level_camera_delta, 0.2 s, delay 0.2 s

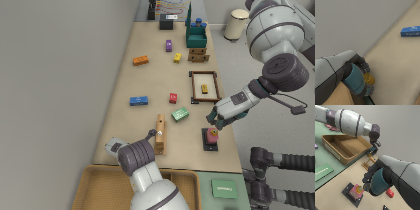R 219 527 261, -3 100 0, -99 -3 -17, 2, tips 22 45 153, 34 64 154, 8 70 154. L -172 657 187, 0 100 0, 90 0 -44, 48, tips 22 -24 153, 34 -92 154, 9 -92 154. Base. Camera 696, -3 83 56, 100 4 0

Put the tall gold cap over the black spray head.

R502535500500500500498t501510496i499496498m500493497 L500500500500500500489t500495500i500506500m500508500 B500500500
